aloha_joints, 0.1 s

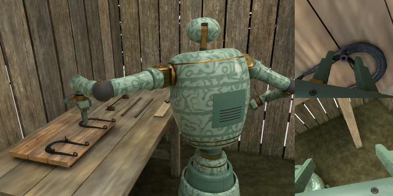R joints -33 55 20 85 -64 65 -114, 337 -475 728, 57 62 -54, 68 -73 -13, 110. L joints 101 111 -96 102 -122 102 56, 285 613 889, -1 0 -100, 99 10 -1, 37. Torso joints 252. Base. Camera -999 705 1448, 89 -32 -34, -35 -94 -5
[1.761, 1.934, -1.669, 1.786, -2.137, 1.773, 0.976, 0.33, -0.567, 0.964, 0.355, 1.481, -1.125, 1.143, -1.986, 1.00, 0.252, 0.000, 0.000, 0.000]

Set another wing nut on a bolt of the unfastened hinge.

[1.763, 1.926, -1.695, 1.775, -2.126, 1.743, 0.985, 0.24, -0.569, 0.964, 0.356, 1.486, -1.126, 1.138, -1.980, 1.00, 0.252, 0.000, 0.000, 0.000]
